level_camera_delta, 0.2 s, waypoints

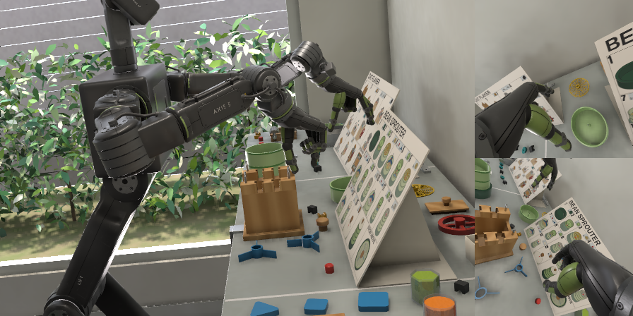R 97 368 1270, 0 100 1, 80 -1 60, 24, tips 15 20 125, 15 74 126, 6 44 74, -10 40 66, -21 39 60. L 259 379 1632, -1 100 1, -96 -1 -28, 96, tips 15 12 123, 23 -106 124, 6 -106 125, -10 -40 66, -22 -39 60. Base. Camera 583, -3 26 97, 99 13 0

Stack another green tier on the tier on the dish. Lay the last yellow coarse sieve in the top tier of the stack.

R501500500t500500500i501500500m500500500l500500500 L501500500t501500500i500501500m500500500r500500500l500500500 B514460499
